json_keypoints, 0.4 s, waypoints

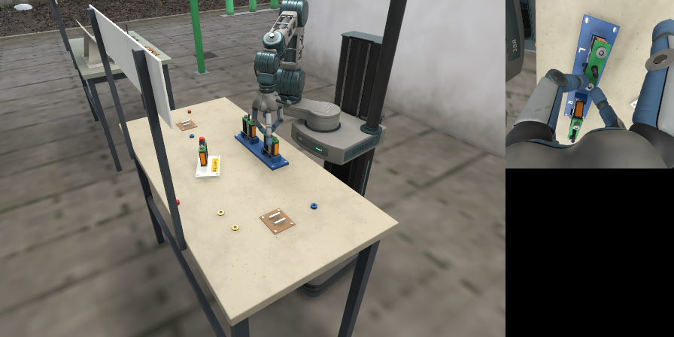R 340 -38 126, 0 0 -100, 82 -58 0, 9, tips 0 -14 157, 113 0 147, 0 14 157, -113 0 147. Base. Camera 1042 828 732, -48 -66 -58, -80 60 -2
{"arm": {"points": [340.0, -37.8, 245.9, 328.1, -29.1, 125.9, 352.0, -46.0, 125.9], "thumb": [0.0, -14.4, 156.5], "index": [112.6, 0.0, 147.2], "middle": [0.0, 13.9, 156.6], "ring": [-112.6, 0.0, 147.2]}, "base": [0.0, 0.0, 0.000]}

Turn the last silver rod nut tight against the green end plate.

{"arm": {"points": [340.3, -37.2, 245.6, 335.4, -28.6, 125.6, 344.8, -46.2, 125.6], "thumb": [0.0, -8.3, 153.5], "index": [101.6, 0.0, 154.1], "middle": [0.0, 3.4, 150.9], "ring": [-101.6, 0.0, 154.1]}}
